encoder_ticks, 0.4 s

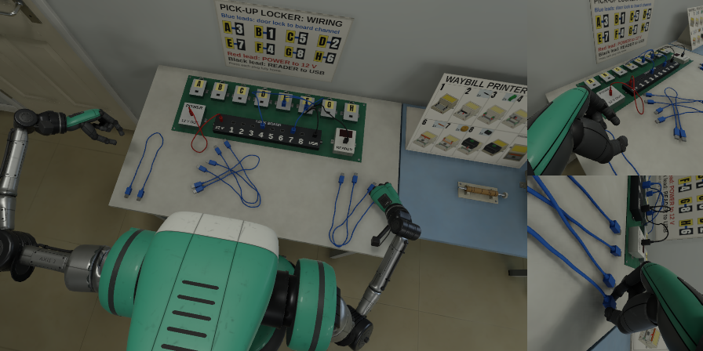R joints -8 27 36 119 57 -69 -77, 446 -457 27, 46 -39 -79, 65 76 0, 1, tips 15 37 124, 16 61 126, 7 45 63, -10 42 57, -22 42 51. L joints 77 98 -65 88 143 -75 -25, 424 431 214, -19 -58 -79, -92 38 -5, 9, tips 15 -29 124, 15 -64 126, 7 -43 74, -10 -40 66, -21 -39 59. Torso joints 207. Base. Camera 98 -89 1061, 31 6 -95, 17 -98 0
1956,2357,2461,3402,2699,1267,1169,1,15,37,124,16,61,126,7,45,63,-10,42,57,-22,42,51,2927,3164,1306,3054,3680,1200,1759,9,15,-29,124,15,-64,126,7,-43,74,-10,-40,66,-21,-39,59,207,0,0,2048

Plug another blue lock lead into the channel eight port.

2013,2514,2420,3442,2729,1144,1168,0,16,46,121,18,47,122,7,45,63,-10,42,56,-21,41,51,2926,3163,1305,3054,3679,1200,1759,9,15,-29,124,16,-64,126,7,-43,74,-10,-40,66,-21,-39,59,208,0,0,2048
